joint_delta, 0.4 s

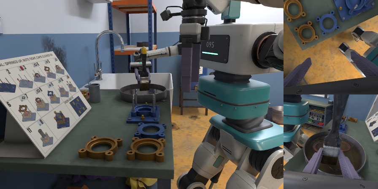R joints 109 111 -116 89 -33 95 -102, 276 -425 71, 15 89 -43, 99 -17 -1, 50. L joints 121 46 -87 122 122 -99 39, 320 163 186, 0 0 -100, -65 -76 0, 128. Torso joints 304. Base. Camera 648 726 331, -28 -92 -27, -95 30 -2

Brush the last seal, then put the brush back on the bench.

R505359440375570481455490 L502500502499502498501500 T498
